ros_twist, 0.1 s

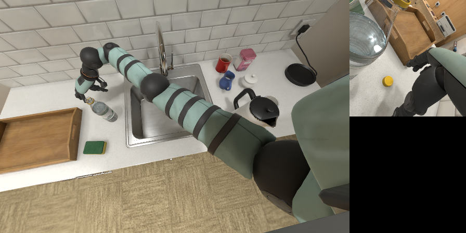R 547 -467 103, 7 -19 -98, 94 34 0, 96, tips 15 -12 123, 26 105 124, 5 106 125, -16 106 122, -40 102 103. Base. Camera 190 -55 642, -7 -36 -93, -98 18 0

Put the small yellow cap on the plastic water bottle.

twist: {linear: {x: -0.001, y: 0.001, z: -0.056}, angular: {x: 0.00, y: 0.00, z: 0.00}}
gripper: {position: 0.096}
thumb: {thumb_x: 0.000, thumb_y: 0.000, thumb_z: 0.000}
index: {index_x: 0.000, index_y: 0.000, index_z: 0.000}
middle: {middle_x: 0.000, middle_y: 0.000, middle_z: 0.000}
ring: {ring_x: 0.000, ring_y: 0.000, ring_z: 0.000}
little: {little_x: 0.000, little_y: 0.000, little_z: 0.000}
cmd_vel: {linear: {x: 0.000, y: 0.000}, angular: {z: 0.00}}
